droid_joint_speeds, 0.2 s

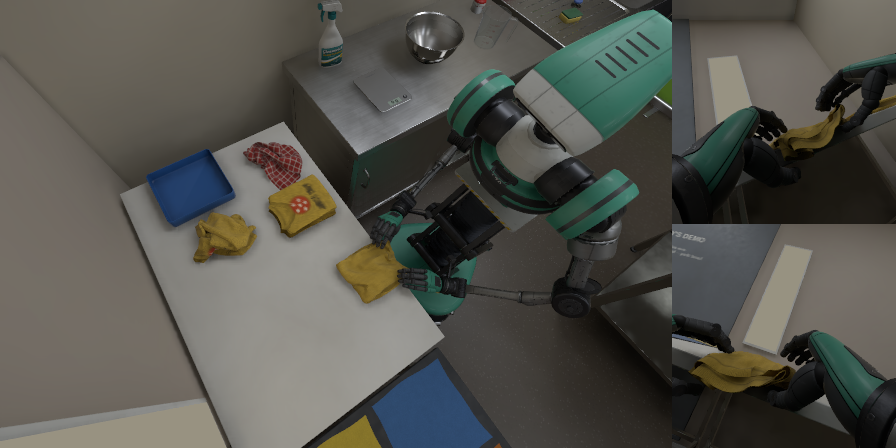R joints -26 6 -10 105 -22 29 35, 405 -77 845, 78 47 -42, 47 0 88, 58, tips 15 10 124, 21 83 126, 4 84 125, -12 84 122, -27 86 109. L joints 13 40 -66 87 -132 -56 169, 406 41 815, 73 -62 -29, -30 10 -95, 60, tips 15 -9 124, 21 -84 125, 4 -84 125, -12 -84 122, -28 -87 109. Torso joints 292. Base. Camera 830 161 1916, -28 -34 -90, -83 55 5

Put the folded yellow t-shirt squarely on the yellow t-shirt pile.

[0.00, 0.00, 0.00, 0.00, 0.00, 0.00, 0.00, 0.45, -0.001, 0.018, 0.000, 0.000, -0.021, 0.000, 0.000, -0.021, 0.000, 0.000, -0.018, 0.000, -0.001, -0.014, 0.001, -0.01, 0.02, 0.01, 0.02, 0.00, 0.01, 0.00, 0.44, -0.001, -0.027, 0.000, 0.000, 0.021, 0.000, 0.000, 0.021, 0.000, 0.000, 0.021, 0.000, -0.001, 0.015, 0.000, 0.000, 0.000, 0.000, 0.00]
